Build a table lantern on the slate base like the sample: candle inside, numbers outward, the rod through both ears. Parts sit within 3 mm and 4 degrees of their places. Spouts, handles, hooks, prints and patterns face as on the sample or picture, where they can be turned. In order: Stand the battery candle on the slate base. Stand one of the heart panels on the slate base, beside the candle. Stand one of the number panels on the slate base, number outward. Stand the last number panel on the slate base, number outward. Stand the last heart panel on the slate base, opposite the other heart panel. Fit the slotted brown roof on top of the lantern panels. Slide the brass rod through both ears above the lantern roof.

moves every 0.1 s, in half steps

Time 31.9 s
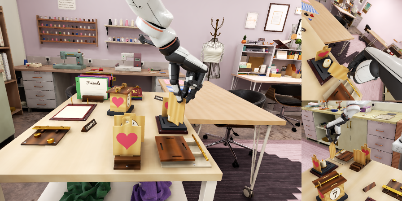C518 R532547401505600506590493543000t521557676i534577678m509578678r485560580l469560572e462447292

R542502518498536499500
R540502523498536499500
R536506532498536499500
R530510545498534499500
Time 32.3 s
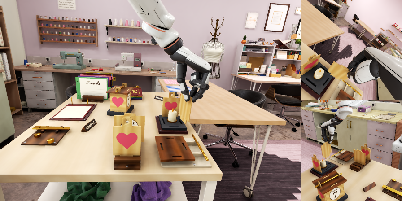C518 R540547407506600503598494518000t521557676i534577678m509578678r485560580l469560572e466454303

R518516560500526500500
R499522572500514500500
R488528567499506497500
R490530544501506498500
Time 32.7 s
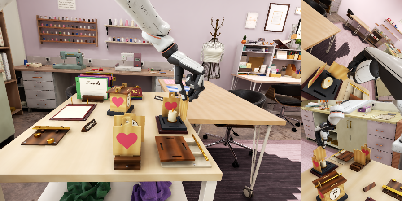C518 R540551420506600502600494508000t521557676i534577678m509578678r485560580l469560572e470466318

R497524521502506501500
R501512507502504501500
hold
hold
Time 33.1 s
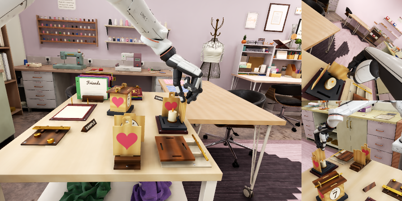C518 R539554423506600502600494504000t521557676i534577678m509578678r485560580l469560572e470470321

hold
R504508506
R503514512
R500518509
R501518503
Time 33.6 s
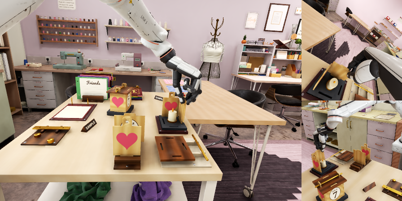C518 R539557425506600502600494504000t521557676i534577678m509578678r485560580l469560572e470472323

R503520499
R503524499
R503520499
R503514499t502517494i498490496r500501499
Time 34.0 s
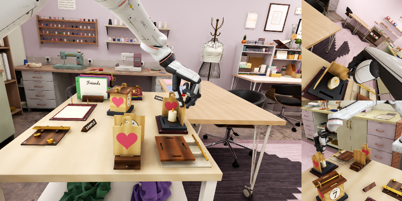C518 R539561425506600502600494505000t521557676i534577678m509578678r485560580l469560572e470473324

R503508499
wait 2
R503504499t501509497i499495498m500496498
R503502499t501500500i499500500m500499500
Rt500499500i500501500m500501500
Rt500499500i500502500m500502500
Rt500499500i500502500m500503500
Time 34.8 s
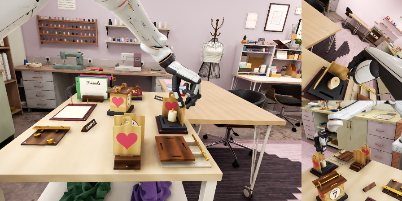C518 R539561425506600502600494504002t521555677i534578678m509578678r486561579l469560572e470473324

Rt500498500i500503500m500503500
Rt500494500i500505500m500505500r500498505l501497503
Rt500495500i500504500m500503500l500498504
Ri500502500r500496506l501497508
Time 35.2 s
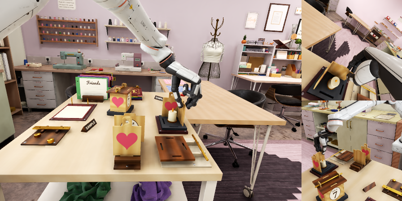C518 R539561425506600502600494504011t521551677i534583678m509583678r486559582l469558574e470473324

R503496499r500498508l501499505
R503480499
R501462498500498500500r500501505l501500502
R494458493500486500500r500500503l500500502
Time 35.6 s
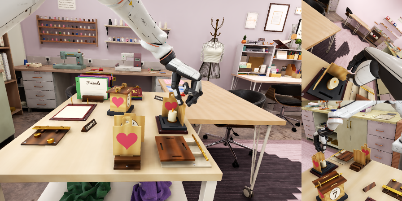C518 R539557425506600502600494505013t521549677i534584678m509584678r486557591l469556581e470471323

R487466485500472500500l500500502
R476474475500466500500r500500502l500500502
R466480469500464500500l501500502
R460486463500462500500
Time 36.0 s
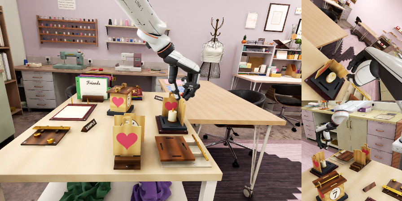C518 R534550420506600504596493528013t521549677i534584678m509584678r486557594l469556583e467460312

R456488457500462500500l501499501
R454490456500462500500
R454492456499462502500
R454494456499464502500
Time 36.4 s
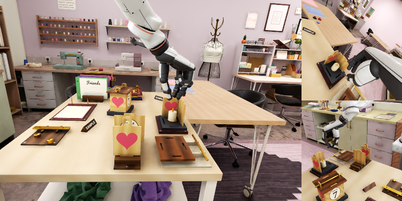C518 R523548411506600505583492555013t521549677i534584678m509584678r486557594l470555584e461449297

R452496457499464502500
R452496457499462502500
R452496457499462502500
R453496458498462504500
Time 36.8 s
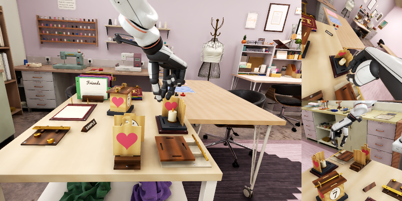C518 R513547403506600507567491574013t521549677i534584678m509584678r486557594l470555584e456443284

R455498459498462504500
R460498463498466504500
R460500463498468504500
R462500464498468504500
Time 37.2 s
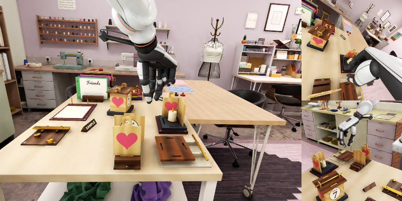C518 R501546394504600507543492590013t521549677i534584678m509584678r486557594l470555584e453441274

R463502465498468504500
R464504469501468503500
R462508469501466503500
R463510467498464504500
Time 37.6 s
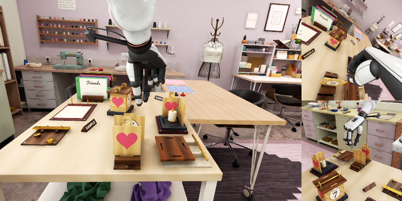C518 R493546388503600508523491597013t521549677i534584678m509584678r486557594l470555584e450440267

R465514470498462504500
R471518477498464504500
R481522484498472504500
R493522492498480504500
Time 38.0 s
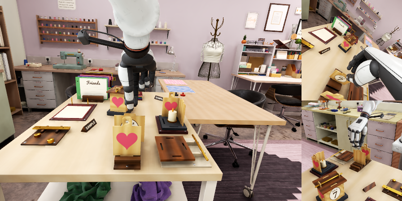C518 R485548382500600508497492600013t521549677i534584678m509584678r486557594l470555584e450439266

R499514497
R503506499501496503500
hold
hold
